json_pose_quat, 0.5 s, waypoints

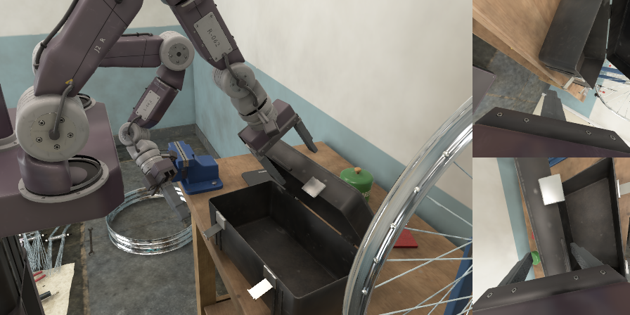R 530 -155 291, 57 4 -82, -81 -13 -57, 90. L 300 8 96, 31 -73 -62, 24 -57 79, 0. Camera 128 -866 729, 30 83 -47, 94 -35 0
{"right": {"position": [0.530, -0.155, 0.291], "rotation": [0.212, -0.720, 0.625, -0.215], "gripper": 0.090}, "left": {"position": [0.300, 0.008, 0.096], "rotation": [0.429, 0.881, 0.180, 0.086], "gripper": 0.000}}

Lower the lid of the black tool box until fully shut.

{"right": {"position": [0.463, -0.167, 0.218], "rotation": [0.192, -0.734, 0.624, -0.189], "gripper": 0.105}, "left": {"position": [0.301, 0.008, 0.096]}}
